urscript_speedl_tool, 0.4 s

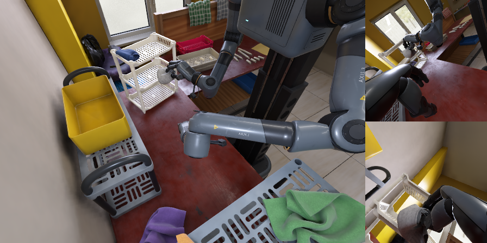R -80 510 779, -74 45 50, -38 -89 25, 8, tips 15 34 123, 24 57 125, 6 59 124, -13 52 121. L 16 600 434, -4 98 20, 21 21 -96, 56, tips 17 -10 124, 27 -83 125, 6 -83 125, -16 -83 121. Base. Camera 743, -2 75 66, 100 3 0

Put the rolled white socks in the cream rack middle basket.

speedl(in_tool([-0.008, 0.009, 0.010, -0.03, -0.02, 0.01]), a=5) # right
rq_move(255) # right
set_thumb([0.000, 0.000, 0.000]) # right
set_index([0.000, 0.000, 0.000]) # right
set_middle([0.000, 0.000, 0.000]) # right
set_ring([0.000, 0.000, 0.000]) # right
speedl(in_tool([0.000, 0.000, 0.000, 0.00, 0.00, 0.00]), a=5) # left
rq_move(105) # left
set_thumb([0.000, 0.000, 0.000]) # left
set_index([0.000, 0.000, 0.000]) # left
set_middle([0.000, 0.000, 0.000]) # left
set_ring([0.000, 0.000, 0.000]) # left
set_base([0.000, 0.000, 0.000])
